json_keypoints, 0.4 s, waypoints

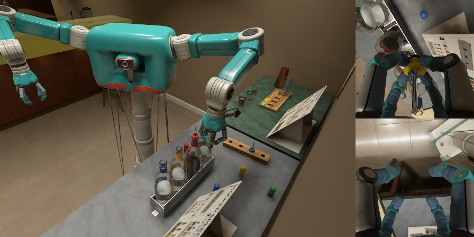R 369 -339 355, 0 1 -100, -18 98 1, 56, tips 0 -35 123, 34 0 123, 0 35 123, -35 0 123. L 426 458 316, -2 0 -100, 24 97 -1, 24, tips 0 18 122, 18 0 121, 0 -20 122, -19 0 122. Base. Camera 985 440 814, -79 -16 -59, -21 98 2
{"right": {"points": [369.3, -339.7, 474.6, 376.0, -376.4, 354.3, 362.1, -301.3, 354.9], "thumb": [0.0, -34.9, 123.4], "index": [34.5, 0.0, 122.6], "middle": [0.0, 34.8, 123.3], "ring": [-34.6, 0.0, 123.3]}, "left": {"points": [428.2, 458.2, 436.3, 431.3, 479.0, 316.1, 420.9, 436.4, 316.5], "thumb": [0.0, 17.6, 121.5], "index": [17.8, 0.0, 121.4], "middle": [0.0, -19.6, 122.0], "ring": [-19.4, 0.0, 122.2]}, "base": [0.0, 0.0, 0.000]}

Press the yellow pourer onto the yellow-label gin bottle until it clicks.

{"right": {"points": [369.6, -340.2, 474.5, 376.3, -376.8, 354.2, 362.3, -301.6, 354.8], "thumb": [0.0, -35.2, 123.3], "index": [34.7, 0.0, 122.6], "middle": [0.0, 34.8, 123.5], "ring": [-34.5, 0.0, 123.4]}, "left": {"points": [456.9, 360.6, 446.4, 454.3, 374.6, 326.4, 455.2, 345.7, 326.5], "thumb": [0.0, -1.9, 109.5], "index": [-11.2, 0.0, 102.4], "middle": [-1.0, 12.4, 100.0], "ring": [12.6, 0.0, 100.2]}, "base": [0.3, 0.0, 0.000]}
